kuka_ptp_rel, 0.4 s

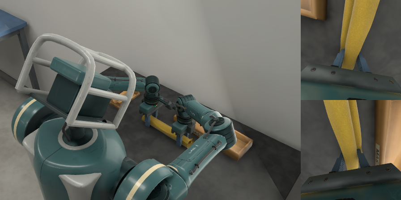R joints 92 7 -115 68 -78 67 -30, 526 -19 16, 0 1 -100, 100 -3 0, 37. L joints 72 29 -81 78 75 -87 -44, 533 158 15, 0 1 -100, -100 3 0, 37. Torso joints 415. Base. Camera -323 -525 1050, 60 48 -64, 63 -78 1

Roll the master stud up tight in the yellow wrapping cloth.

R: PTP_REL {A1 -0.14, A2 -1.73, A3 0.25, A4 0.11, A5 -0.06, A6 0.28, A7 0.53}
R: GRIP(0.4)
L: PTP_REL {A1 -0.74, A2 3.69, A3 0.21, A4 4.62, A5 -0.43, A6 -0.04, A7 1.94}
L: GRIP(0.0)
SET_base({forward 7.0, left -2.4, turn_left -0.94})
